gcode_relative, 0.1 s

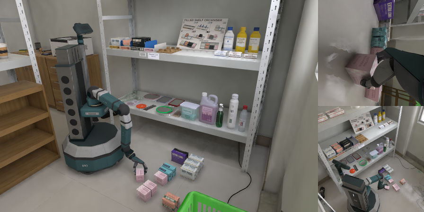R 453 -287 52, 8 -65 -76, 99 12 0, 58, tips 15 11 124, 21 83 125, 4 85 125. Base. Camera 683 -1653 1253, -4 92 -40, 100 4 -1

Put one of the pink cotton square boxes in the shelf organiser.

G91 G1 X-0.4 Y0.1 Z0.2 A1.9 B0.1 C-1.6 S41.7
M100 (thumb) -0.1 -1.4 0.1
